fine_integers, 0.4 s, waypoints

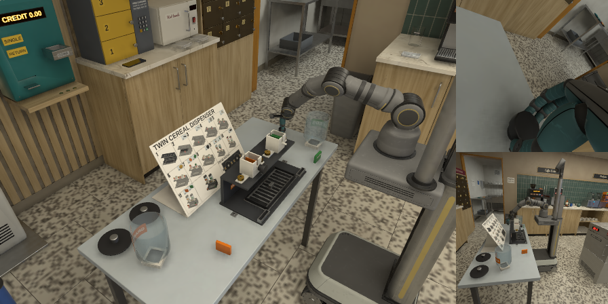R 592 -135 29, 0 0 -100, 50 -86 0, 31, tips 13 18 104, 18 62 105, 3 61 105. Base. Camera -25 1184 887, 48 -66 -57, -81 -59 -1
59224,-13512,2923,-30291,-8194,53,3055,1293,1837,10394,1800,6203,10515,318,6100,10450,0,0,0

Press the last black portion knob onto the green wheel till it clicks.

59160,-13431,6360,-30294,-8189,65,1555,1427,3565,9961,1761,4779,10213,357,5397,10282,16,-2,-4
